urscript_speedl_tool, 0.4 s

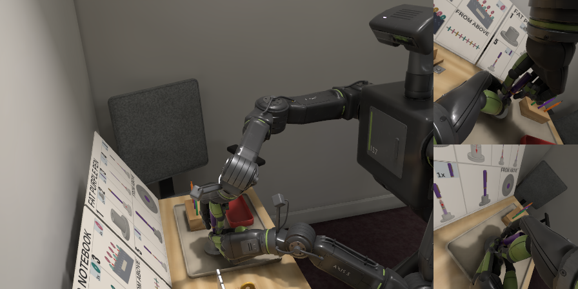R -52 646 939, 0 100 -1, -54 1 84, 19, tips 15 30 124, 23 64 125, 6 65 125, -10 40 66, -21 39 60. L -44 666 941, -53 27 80, 84 1 55, 0, tips 15 -42 122, 15 -62 125, 7 -45 63, -10 -43 56, -22 -42 51. Base. Camera 723, -3 41 91, 100 7 0

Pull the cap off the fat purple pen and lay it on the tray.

speedl(in_tool([0.001, 0.001, 0.004, 0.00, 0.00, 0.00]), a=5) # right
rq_move(223) # right
set_thumb([-0.001, 0.009, 0.000]) # right
set_index([0.000, -0.012, 0.001]) # right
set_middle([0.000, -0.011, 0.000]) # right
set_ring([0.000, 0.000, 0.000]) # right
set_little([0.000, 0.000, 0.000]) # right
speedl(in_tool([0.000, 0.000, 0.000, 0.00, 0.00, 0.00]), a=5) # left
rq_move(255) # left
set_thumb([0.000, 0.000, 0.000]) # left
set_index([0.000, 0.000, 0.000]) # left
set_middle([0.000, 0.000, 0.000]) # left
set_ring([0.000, 0.000, 0.000]) # left
set_little([0.000, 0.000, 0.000]) # left
set_base([0.000, 0.000, 0.000])
